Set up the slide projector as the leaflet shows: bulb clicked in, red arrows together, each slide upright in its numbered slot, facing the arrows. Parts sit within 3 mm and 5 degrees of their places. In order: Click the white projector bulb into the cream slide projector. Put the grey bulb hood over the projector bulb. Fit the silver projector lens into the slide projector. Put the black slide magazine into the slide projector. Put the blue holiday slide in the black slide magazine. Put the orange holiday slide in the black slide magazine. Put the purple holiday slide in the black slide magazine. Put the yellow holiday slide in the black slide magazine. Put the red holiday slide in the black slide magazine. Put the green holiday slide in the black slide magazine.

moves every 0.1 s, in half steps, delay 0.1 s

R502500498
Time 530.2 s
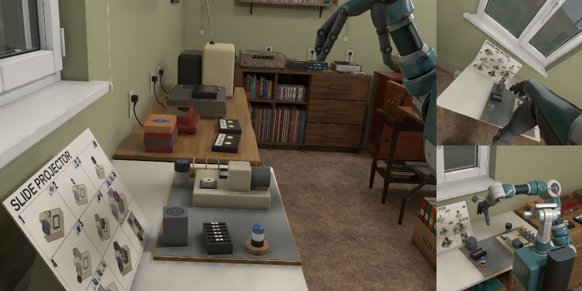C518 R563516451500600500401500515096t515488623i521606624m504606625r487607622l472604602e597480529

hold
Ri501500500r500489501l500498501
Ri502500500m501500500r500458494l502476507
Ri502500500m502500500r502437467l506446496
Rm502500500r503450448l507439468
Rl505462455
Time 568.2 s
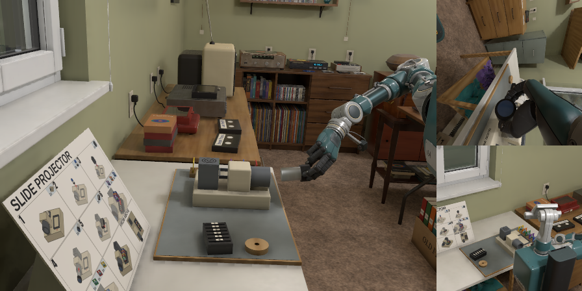C518 R568610544430572499500499400042t515515624i524572625m506572626r490543556l478541551e664544609

R478500496
R488498497t502532492i498485496m499484494
hold
Rt502531493
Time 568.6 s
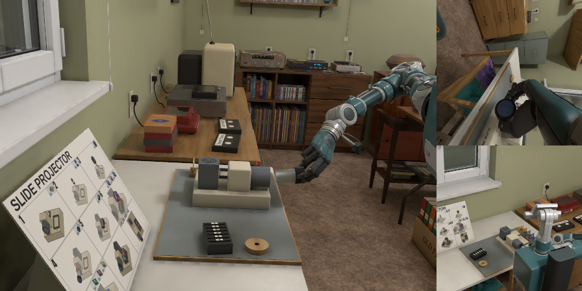C518 R564610544430572499500499400042t515514624i524572625m506572626r490543556l478541551e659547610

Rt502532492
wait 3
R500500496
hold
Rt502533492m500484494
R502500496
hold
hold
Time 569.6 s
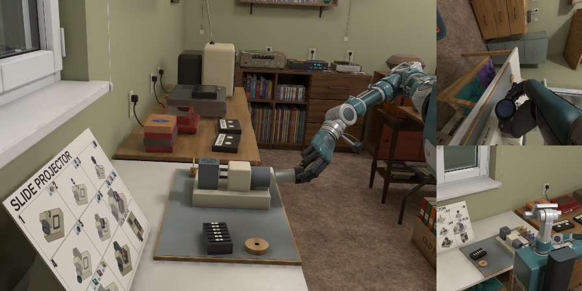C518 R564610544430572499500499400042t515514624i524572625m506572625r490543556l478541551e659547610

hold
R493502490500502506500
R485504485501502510500
R481506483499500512500
R481502487499500510500
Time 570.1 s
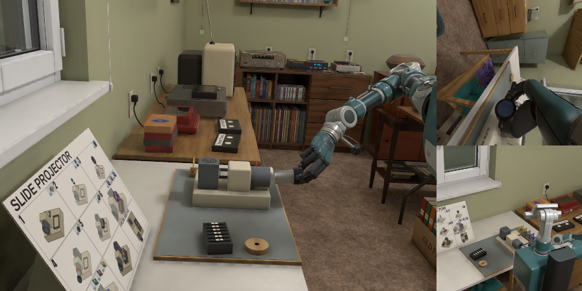C518 R563611543428569500499499400042t515514624i524572625m506572625r490543556l478541551e658548610

R481502491
R480500493
R474500496500500502500
R468500494500500504500
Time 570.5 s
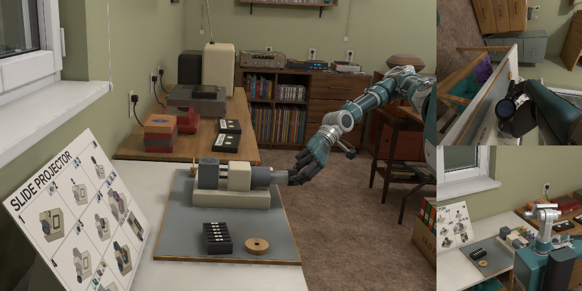C518 R558612542425566499500499400042t515514624i524572625m506572625r490543556l478541551e654551611

R466502494502500504500
R464502494500500504500
R464500494500500504500
R468500496500502504500t501532492
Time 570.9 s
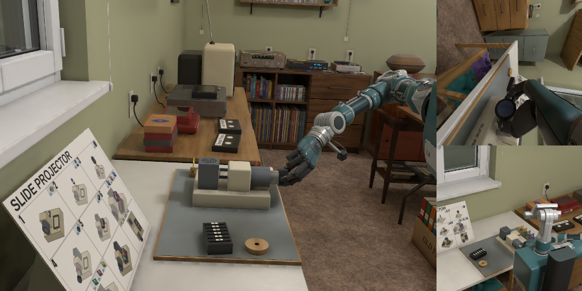C518 R551612542424565500500499400042t515514624i524572625m506572625r490543556l478541551e648555611

R480498495
R494498496500500502500
hold
hold
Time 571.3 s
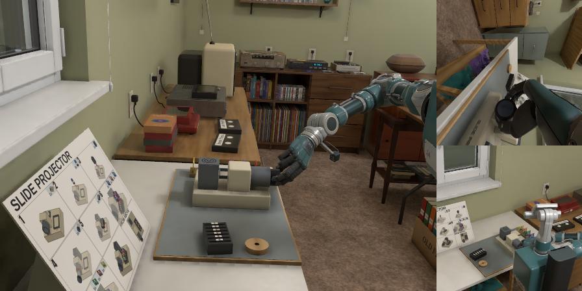C518 R546612542423563500499499400042t515514624i524572625m506572625r490543556l478541551e645557611

hold
R498500496t501517498i499492499m500492498
R496500496t501500500i500499500m500499500
Rt500499500i500501500m500501500
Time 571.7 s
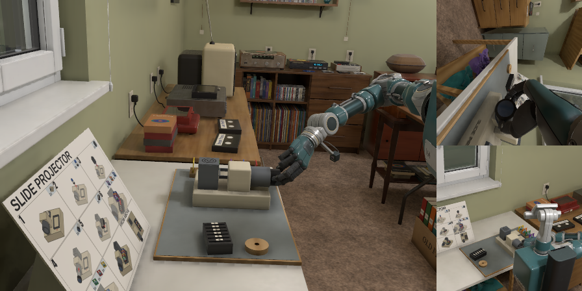C518 R546612542423563500499499400043t515514624i524572625m506572626r490543556l478541551e645557611

R500498496t500499500i500502500m500502500
Rt499499500i500502500m500502500
Rt499498500i500502500m500503500
Rt500494500i500509500m500511500r500498503l500499501
